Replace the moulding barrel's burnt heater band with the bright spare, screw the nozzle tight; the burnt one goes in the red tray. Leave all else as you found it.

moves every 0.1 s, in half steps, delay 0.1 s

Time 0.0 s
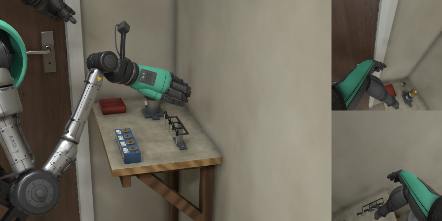C522 R498611567523557578594506468096t515488623i521606624m504606625r487607622l472604602e427641487 L422583658573567516522500402096t515512623i521394624m504394625r487393622l472396602e314535652

hold
B500499496
B498495485
B497489471
B495484457
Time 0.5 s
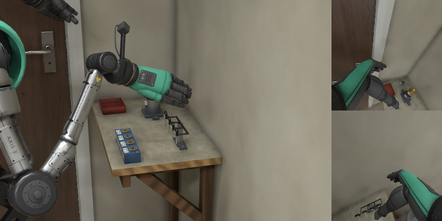C522 R499611563525558578594506465096t515488623i521606624m504606625r487607622l472604602e427641486 L425584656573567514519499402096t515512623i521394624m504394625r487393622l472396602e316535653

B493480444
B491477434
B491474427
B490473423
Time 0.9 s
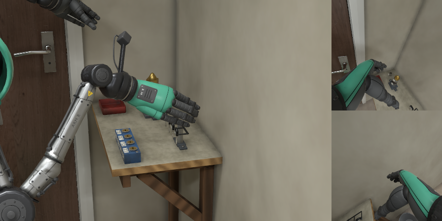C522 R503611531538558573587506450096t515488623i521606624m504606625r487607622l472604602e419641469 L445583635574567502503500400096t515512623i521394624m504394625r487393622l472396602e335535650

B490473422
B491474425
B492476432
B493479441
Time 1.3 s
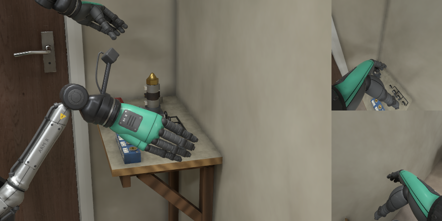C522 R499611490552557563574506433096t515488623i521606624m504606625r487607622l472604602e404641447 L465583604573567486482500402096t515512623i521394624m504394625r487393622l472396602e361535642

B494483453
B496488466
B498493482
hold
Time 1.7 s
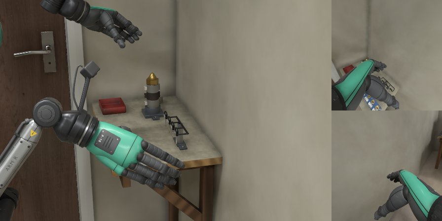C522 R494611468559557557566506425096t515488623i521606624m504606625r487607622l472604602e392641435 L473583585571567478471500404096t515512623i521394624m504394625r487393622l472396602e377535634

hold
hold
hold
hold
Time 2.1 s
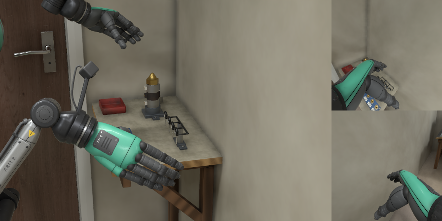C522 R493611467560558556565506424096t515488623i521606624m504606625r487607622l472604602e391641434 L474583584571567477469500405096t515512623i521394624m504394625r487393622l472396602e378535633

hold
Lr500502501
Li501500500m501500500r500525500l501510505
Li502500500m502500500r501555484l504540505
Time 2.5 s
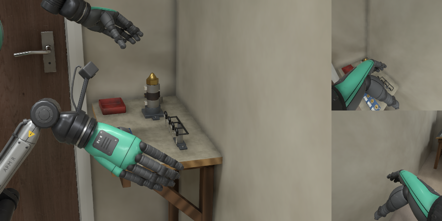C522 R493611467560557556565506424096t515488623i521606624m504606625r487607622l472604602e392641434 L474583584571567477469500405096t515512623i521394624m504394625r487395622l472396602e378535633

Li502500500r502558458l507562483
Lr502536448l506550456
Lr501511463l503522457
Lr501501485l500502475
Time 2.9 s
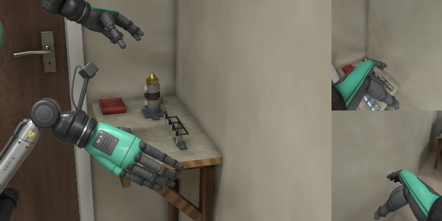C522 R493611467560557556565506424096t515488623i521606624m504606625r487607622l472604602e392641434 L474583584571567477470500405096t515512623i523394624m506394625r489458582l478459586e378535633

Lr501500496l500500494
Ll501500498
L499504498496500501500r500500499l501500498
L498516493486498505500e500502502
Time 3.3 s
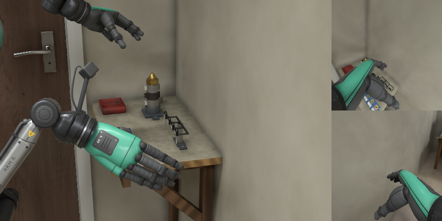C522 R493611467560557556565506424096t515488623i521606624m504606625r487607622l472604602e392641434 L474583584571567477470500405096t515512623i523394624m506394625r490459567l479462562e378535633

L497530489473496510500e498500501
L494542482459494515500e496502501
L490550475444490517500e493504504
L488554466429484522500e492508506
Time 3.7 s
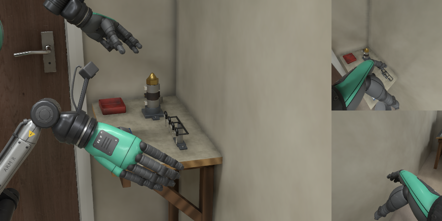C522 R493611467560558556565506424096t515488623i521606624m504606625r487607622l472604602e392641434 L473590580567566465474476406096t515512623i523394624m506394625r490460566l479461560e378536634

L488550458416476525500e492508506
L487542452403466526500e492510506
L492528449392456527500e490510508
L501512453384448527500e487512509
